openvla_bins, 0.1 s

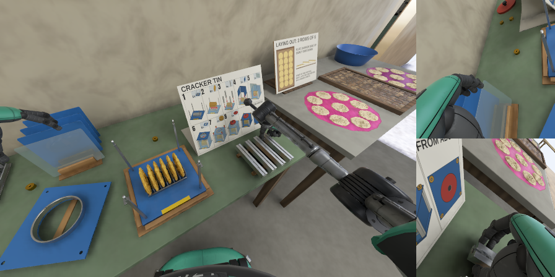R 274 -11 709, -2 67 74, 87 -36 35, 31, tips 15 24 125, 24 70 125, 6 70 125, -10 40 66, -22 39 60. L -492 9 419, -1 67 74, -40 67 -62, 96, tips 15 18 120, 21 -111 121, 4 -112 122, -12 -113 118, -28 -110 98. Base. Head -7 42. Camera 545, 1 -67 -74

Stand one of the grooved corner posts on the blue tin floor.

128 128 128 128 128 128 71 128 131 128 128 126 128 128 126 128 128 128 128 128 128 128 128 128 128 128 128 128 255 128 128 128 128 128 128 128 128 128 128 128 128 128 128 128 128 128 128 128 128
